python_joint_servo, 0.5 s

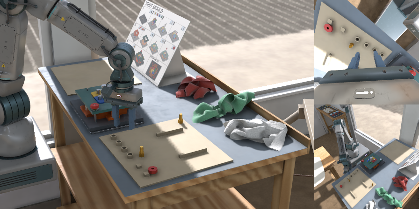R joints 68 9 33 118 -6 54 107, 370 -241 952, 0 0 -100, -65 76 0, 42. Torso joints 427. Base. Camera -124 -1539 1674, 38 82 -43, 91 -42 0
arm.servo_j([1.186, 0.152, 0.569, 2.066, -0.098, 0.949, 1.867])
arm.gripper.move(0.042)
torso.move(0.427)
base.move(0.000, 0.000, 0.000)

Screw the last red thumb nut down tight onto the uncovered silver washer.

arm.servo_j([1.215, 0.429, 0.481, 1.762, -0.235, 1.003, 1.924])
